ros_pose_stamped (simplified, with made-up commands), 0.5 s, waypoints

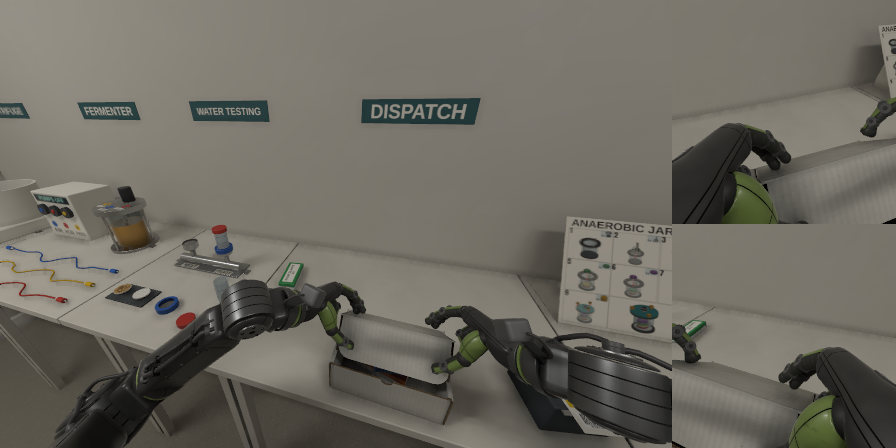R 435 -78 956, 9 59 -80, 99 2 13, 73, tips 16 4 125, 23 92 126, 6 93 126, -10 41 61, -22 40 55. L 435 78 957, 11 -60 -79, -99 4 -16, 61, tips 15 -9 124, 23 -84 126, 7 -85 125, -10 -40 66, -22 -39 59. Base. Camera 110 24 1340, 87 24 -44, 27 -96 0
right_pose: {position: {x: 0.4349, y: -0.0779, z: 0.9560}, orientation: {x: -0.650, y: -0.691, z: -0.262, w: 0.179}}
right_gripper: {position: 0.0728}
right_thumb: {thumb_x: 0.0162, thumb_y: 0.0042, thumb_z: 0.1251}
right_index: {index_x: 0.0234, index_y: 0.0916, index_z: 0.1264}
right_middle: {middle_x: 0.0063, middle_y: 0.0925, middle_z: 0.1256}
right_ring: {ring_x: -0.0098, ring_y: 0.0414, ring_z: 0.0606}
right_little: {little_x: -0.0217, little_y: 0.0401, little_z: 0.0552}
left_pose: {position: {x: 0.4346, y: 0.0779, z: 0.9571}, orientation: {x: 0.638, y: -0.700, z: 0.272, w: 0.170}}
left_gripper: {position: 0.0609}
left_thumb: {thumb_x: 0.0149, thumb_y: -0.0086, thumb_z: 0.1240}
left_index: {index_x: 0.0234, index_y: -0.0842, index_z: 0.1257}
left_middle: {middle_x: 0.0066, middle_y: -0.0847, middle_z: 0.1252}
left_ring: {ring_x: -0.0101, ring_y: -0.0401, ring_z: 0.0660}
left_little: {little_x: -0.0215, little_y: -0.0391, little_z: 0.0595}
base: {forward: 0.0000, left: 0.0000, turn_left: 0.000}

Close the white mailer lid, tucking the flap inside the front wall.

right_pose: {position: {x: 0.4351, y: -0.0780, z: 0.9556}, orientation: {x: -0.650, y: -0.691, z: -0.262, w: 0.179}}
right_gripper: {position: 0.0619}
right_thumb: {thumb_x: 0.0153, thumb_y: 0.0104, thumb_z: 0.1250}
right_index: {index_x: 0.0234, index_y: 0.0874, index_z: 0.1264}
right_middle: {middle_x: 0.0063, middle_y: 0.0883, middle_z: 0.1256}
right_ring: {ring_x: -0.0105, ring_y: 0.0419, ring_z: 0.0598}
right_little: {little_x: -0.0210, little_y: 0.0401, little_z: 0.0545}
left_pose: {position: {x: 0.4344, y: 0.0777, z: 0.9571}, orientation: {x: 0.638, y: -0.700, z: 0.272, w: 0.170}}
left_gripper: {position: 0.0548}
left_thumb: {thumb_x: 0.0147, thumb_y: -0.0107, thumb_z: 0.1245}
left_index: {index_x: 0.0234, index_y: -0.0822, index_z: 0.1257}
left_middle: {middle_x: 0.0066, middle_y: -0.0817, middle_z: 0.1252}
left_ring: {ring_x: -0.0100, ring_y: -0.0410, ring_z: 0.0614}
left_little: {little_x: -0.0209, little_y: -0.0401, little_z: 0.0552}
base: {forward: -0.0002, left: -0.0001, turn_left: 0.001}
